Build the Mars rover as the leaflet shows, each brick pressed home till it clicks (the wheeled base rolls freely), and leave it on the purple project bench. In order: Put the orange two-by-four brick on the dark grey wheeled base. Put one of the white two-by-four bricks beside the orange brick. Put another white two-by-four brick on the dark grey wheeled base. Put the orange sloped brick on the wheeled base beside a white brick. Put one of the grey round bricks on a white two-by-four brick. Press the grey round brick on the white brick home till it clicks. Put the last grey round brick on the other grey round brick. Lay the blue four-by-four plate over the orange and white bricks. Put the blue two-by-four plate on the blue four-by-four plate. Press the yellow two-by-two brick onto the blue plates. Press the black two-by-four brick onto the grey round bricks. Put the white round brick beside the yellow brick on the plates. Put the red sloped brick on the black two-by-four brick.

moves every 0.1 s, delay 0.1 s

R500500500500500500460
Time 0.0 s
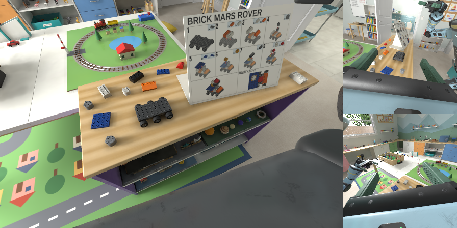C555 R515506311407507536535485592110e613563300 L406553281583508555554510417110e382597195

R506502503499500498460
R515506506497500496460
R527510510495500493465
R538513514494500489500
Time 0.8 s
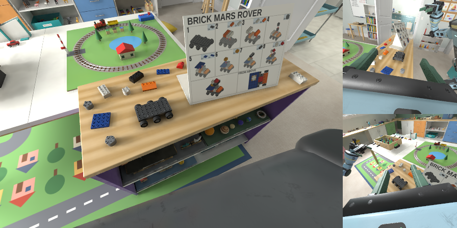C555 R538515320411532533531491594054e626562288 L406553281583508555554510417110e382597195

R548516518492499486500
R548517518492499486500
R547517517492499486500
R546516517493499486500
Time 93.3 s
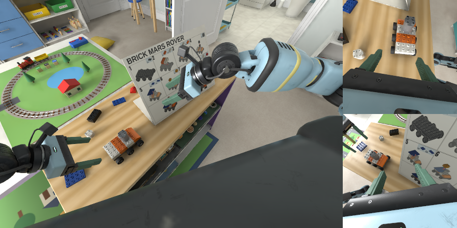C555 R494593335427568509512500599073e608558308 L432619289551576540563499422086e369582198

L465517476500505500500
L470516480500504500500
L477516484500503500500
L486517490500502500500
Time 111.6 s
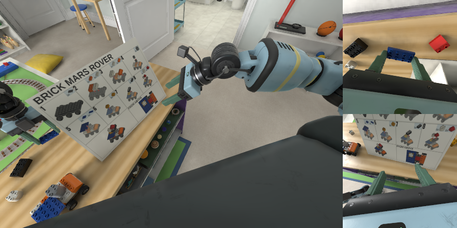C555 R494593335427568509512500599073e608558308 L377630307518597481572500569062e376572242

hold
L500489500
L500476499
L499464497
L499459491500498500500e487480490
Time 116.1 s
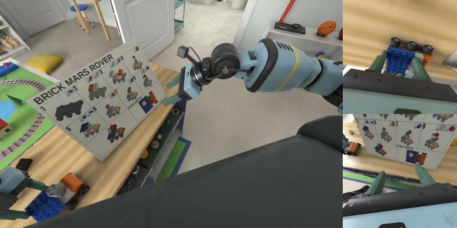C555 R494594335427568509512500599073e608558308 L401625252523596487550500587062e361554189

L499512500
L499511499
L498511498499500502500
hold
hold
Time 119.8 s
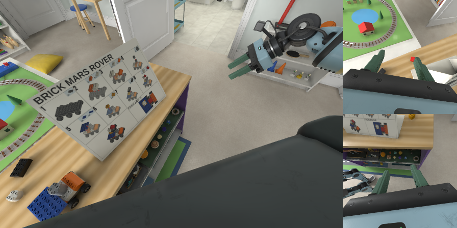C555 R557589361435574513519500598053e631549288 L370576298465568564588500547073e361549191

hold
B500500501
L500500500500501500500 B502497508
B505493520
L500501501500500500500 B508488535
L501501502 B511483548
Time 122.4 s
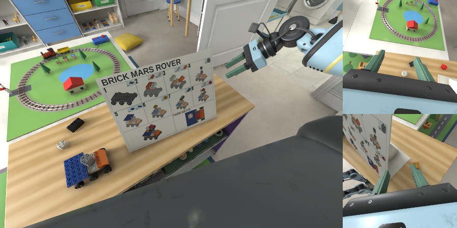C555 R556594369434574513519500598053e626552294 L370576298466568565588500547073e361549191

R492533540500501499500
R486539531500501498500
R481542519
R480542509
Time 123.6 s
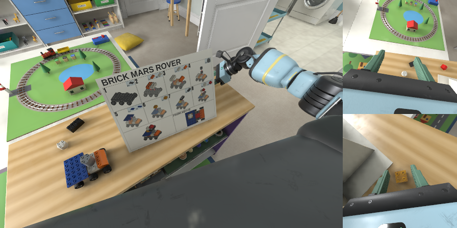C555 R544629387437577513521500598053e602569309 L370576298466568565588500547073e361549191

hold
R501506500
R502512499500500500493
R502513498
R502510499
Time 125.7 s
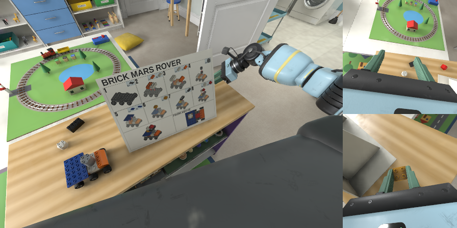C555 R549621383437577513520500598030e609565306 L369577298466568565588500547073e361549191

R525462475499496500500
R522462473499496500500
R516462472500496499500
R509461470500495498500
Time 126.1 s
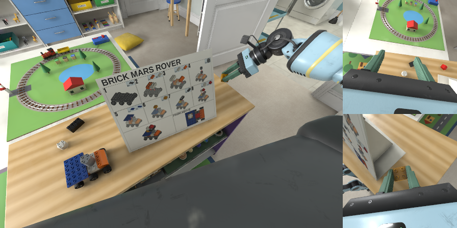C555 R559604371437577509514500599030e622556297 L369577298466568565588500547073e361549191

R499460469499494497500
R491461470499494496500
R485463470499495496500
R481464469499497498500
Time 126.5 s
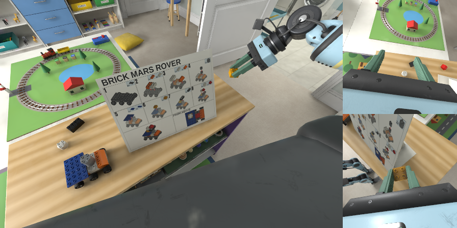C555 R558587358441580504507499600030e629550290 L369577298466568565588500547073e361549191

R478465469
R476468470
R474469470500500502500
R472469470500501503500
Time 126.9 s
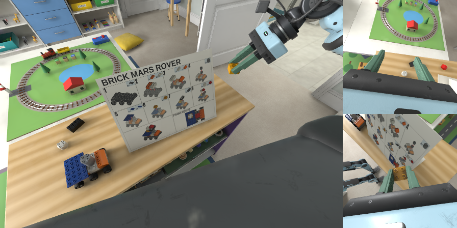C555 R548572345441581503505500600030e631546288 L369577298466568565588500547073e361549191

R472470470500502504500e499491501
R474473472500502504500e500492501
R479478477500502503500e499494502
R485484484500502502500
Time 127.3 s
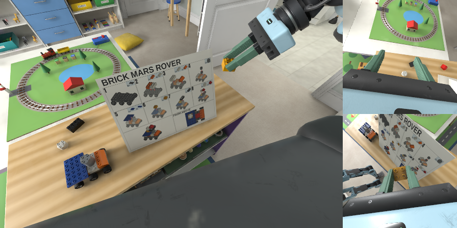C555 R536559332438578505508500600030e631542288 L370577298466568564588500547073e361549191

R492490492500501502500
hold
hold
hold
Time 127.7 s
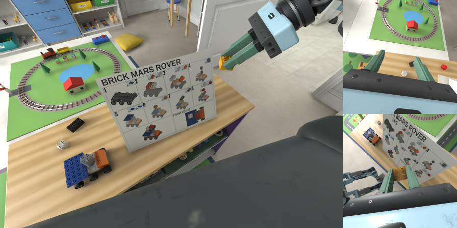C555 R533556329436577506510500600030e631541289 L370576298466568565588500547073e361549191

B500501501
B499505510
B498512527
B496519544
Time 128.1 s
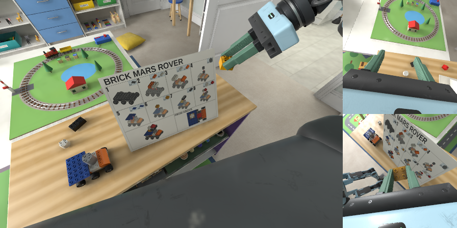C555 R533556329436576506509500600030e631541288 L369576297466568564588501547073e360549192

B494524556
B494525559
B495524556
B496520546
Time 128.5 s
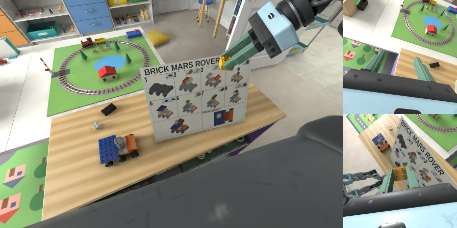C555 R533556329436577506509500600030e634541287 L370576298466568565588500547073e362549195

B497513530
hold
hold
R503501501
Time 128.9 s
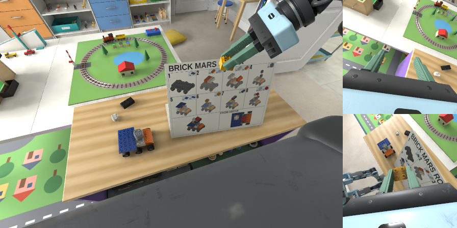C555 R534556329436577506510500600030e631541289 L370577298466568565589500546073e361549191

hold
hold
hold
hold
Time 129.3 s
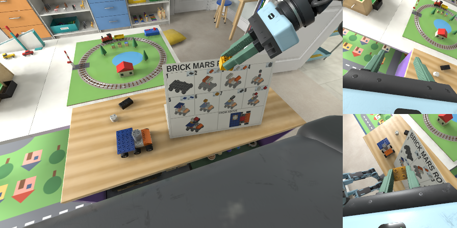C555 R533556329436577506509500600030e631541289 L370576298466568565588500547073e361549191

R499500500
R492500498500499500500
R484502496500498500500
R472511493500496500500
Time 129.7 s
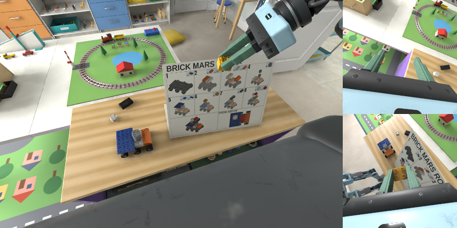C555 R531556328436577506509500600030e630542290 L369576298466568565588500547073e360549191

R462520490500495500500
R456525489500495500500
R456526489500494500500
R456527488500494500500e472509525
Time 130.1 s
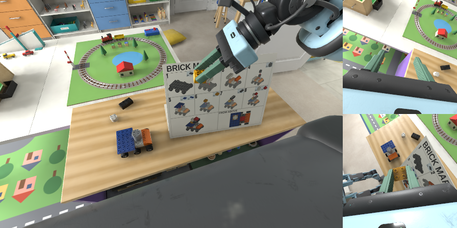C555 R514565324436577501501500600030e621544299 L370576298466568565588500547073e361549191

R456526488500495501500
R456525489500494501500
R456526489500494500500
R457526489500495500500
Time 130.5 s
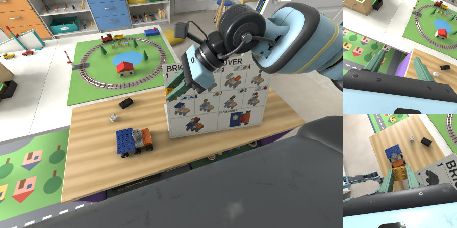C555 R495577319436577494491500600030e607549310 L370576298466568565588500547073e361549191

R456527489500495501500
R457526489500494501500e460512514
R456526488500494500500
R457525489501495500500
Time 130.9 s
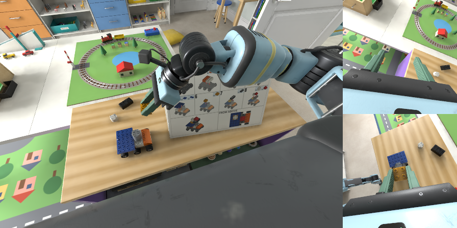C555 R475588314437576488483501598030e589556318 L370576298466568564588500547073e360549191

R458525489500495500500
R465524491500495500500
R473520494500497501500
R481517496500498501500
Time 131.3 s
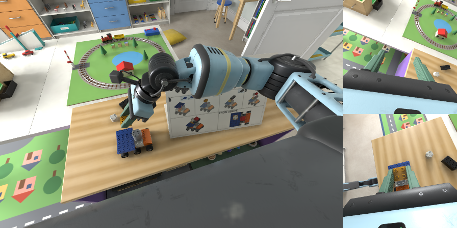C555 R459599309438577484475500597030e571562320 L370576298466568565588500547073e361549191

R487516496500498500500
R490516497
R492517498500499500500
R496518499
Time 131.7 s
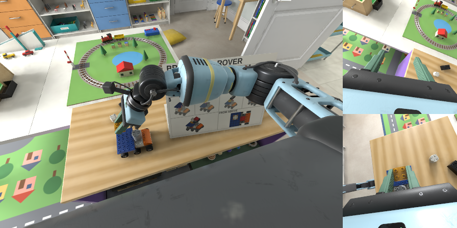C555 R453606308438577482473501596030e564566320 L370576298466568565588500547073e361549191

R499519500
R500519500
R500517500
R500511500
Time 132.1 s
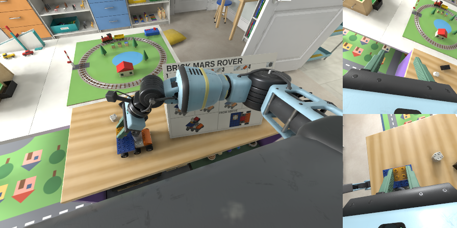C555 R452615308438577482473500596030e563571318 L370576298466568565588500547073e361549191

hold
hold
hold
R500506500
R501511501501501500500
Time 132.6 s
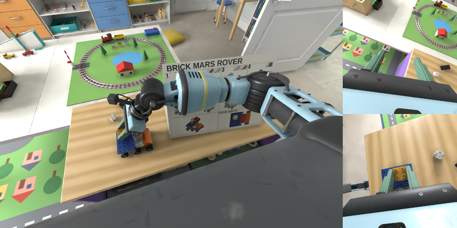C555 R452617308438577482473500596030e563572318 L370576298466568565588500547073e361549191

R501508501
hold
hold
R501504502500501500500e501498500
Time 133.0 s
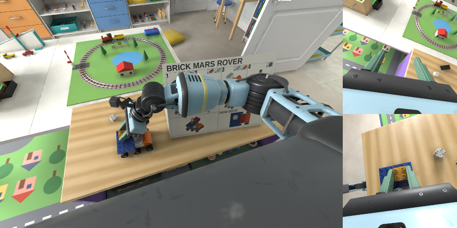C555 R452619308438577483473500596030e563574317 L370576298466568565588500547073e361549191

R501507503
R501508501
R500511500501500499500
R500514500
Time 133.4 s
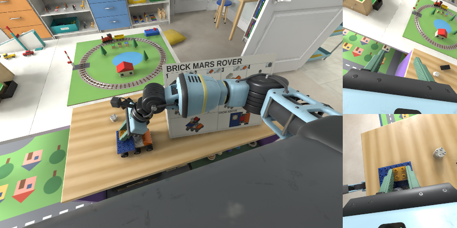C555 R452621309437576483474499597030e563574317 L369576298466568565588500547073e360549191

R501515500500500498500
R502516500
hold
hold
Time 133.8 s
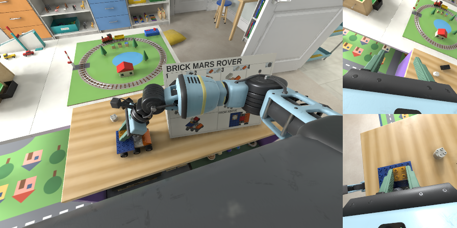C555 R451621309437576484474499597030e563574317 L369577298466568565588500547073e360549192

R502516500501500497500
R502513500 L503502504500502500480
R502509500500500498500 L510507511499505500500
R501505500 L519514519499509500500
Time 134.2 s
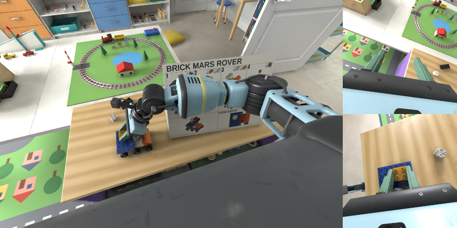C555 R452621309437576484474499597030e563574317 L371577299467568565589500545065e360550192

R500502500 L528519526499514499500
R499500500500500499511 L534522530498517499500
L536523531498518500500
R500496500 L537524532499518500500
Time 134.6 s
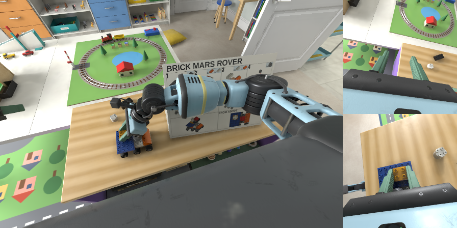C555 R452621308438576483474500597038e563574317 L384586310483570569597500524053e361558201

R500486499 L538523532499518500500
R503475500 L538524530498518500500e510518532
R509466500500501501500 L537524530498518500500e511515532
R519465501500503501500 L537524531499518500500
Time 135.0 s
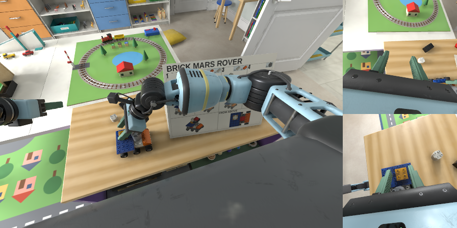C555 R453614308438576484474500597041e564571318 L400596324502572569600500497053e365568216

R532474501500505501500 L538524530499518500500
R542482502499506502500 L537523530498518500500
R547488501499507502500e552492492 L537523530498518501500
R548492501499508502500e553491488 L537524529499518501500
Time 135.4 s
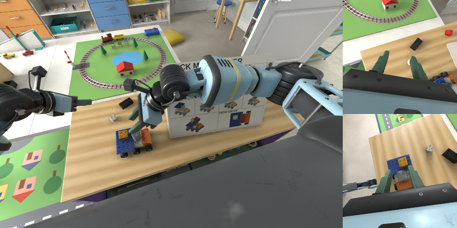C555 R468603309435575489482499598041e578566318 L416607337521574564595500470053e372575231

R547493501499508502500 L536524529499518501500
R548493502499508503500 L536524529499518501500
R548493502500507503500 L536523528499517501500
R548494502500507502500 L532522525499516501500
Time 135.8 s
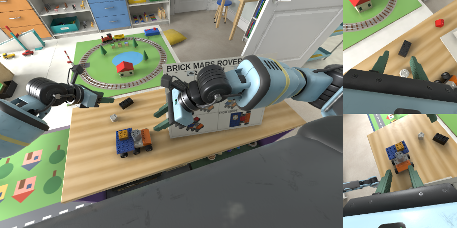C555 R489599310431572497495500600041e601563311 L432617350536575555583500445053e383579246

R547493501499508502500 L526521521499513501500
R546493502499508502500 L519519515499509501500
R545494502500507502500 L512520509500506500500
R540494501500506502500 L505517504500503500500
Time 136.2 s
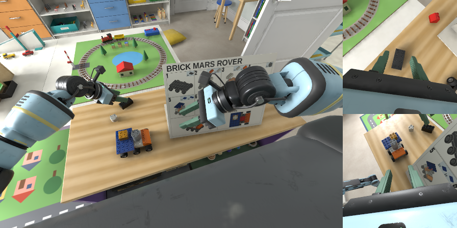C555 R510596310428570505507500600041e623557296 L443626358545577546572500431053e396581258

R531495500500505501500 L501510501
R520497501500503501500
R509499501
hold
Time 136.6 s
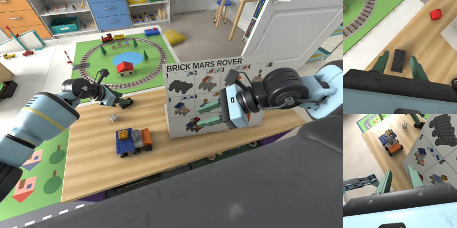C555 R522594311427568509513500599041e635550282 L444630359545577546571500430053e399582260

hold
hold
L500506500500501500500
L501512500500501500493
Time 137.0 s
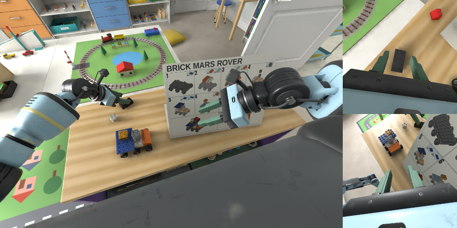C555 R522594311427568509513500599041e635550282 L444630359545577546571500430053e399582260

L502514500500501500500
L501511500
L500509500
L500508500
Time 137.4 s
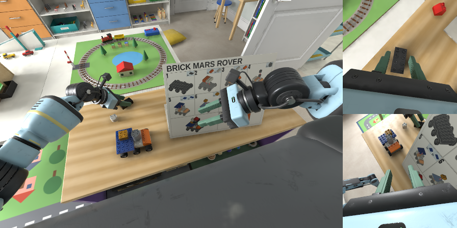C555 R522594311427568509513500599041e635550282 L444635359546577545570500429046e401584260

hold
hold
L500500500500500500460
L500500500500500500460
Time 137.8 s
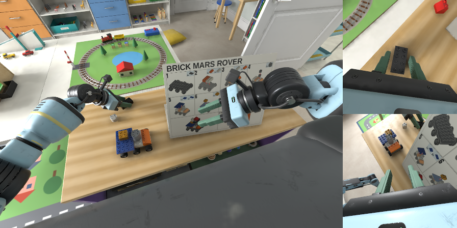C555 R522594311427568509513500599041e635550282 L444637359546577545570500429046e402585260

L500500500500500500460
L500500500500500500469
L500499500
L500492500
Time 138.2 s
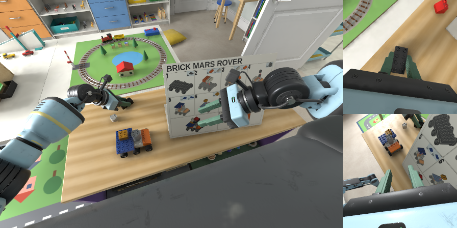C555 R522594311427568509513500599041e635550282 L444637359546577545570500429030e402585260

L499484500
L500480500
L500481500
L500488500
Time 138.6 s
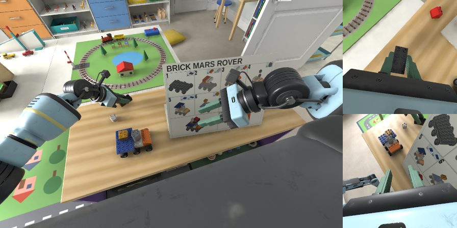C555 R522594311427568509513500599041e635550282 L444630359546577545570500429030e400582260

hold
hold
L500500500
L500499500
L501494498500497500500
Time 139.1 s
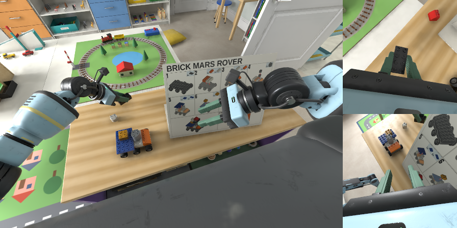C555 R522594311427568509513500599041e635550282 L444628359546577545570500429030e399581260

L502488496500494500500
L504487492500489500500
L504487489500485500500
L506488487500483500500
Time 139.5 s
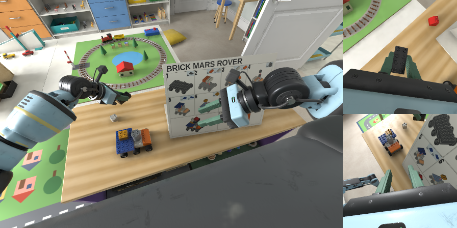C555 R522594311427568509513500599041e635550282 L445624356540577550579500438030e396581258

L506489486500482500500
L507489484500481500500
L508488481500481499500
L510488477500481499500
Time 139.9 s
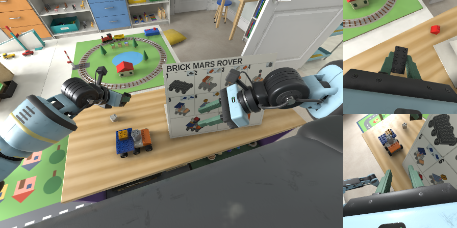C555 R522594311427568509513500599041e635550282 L448618350524577560592501462030e392582254

L511489473500482500500
L514488467500482500500
L516489461499481500500
L518490457499481500500e511510502
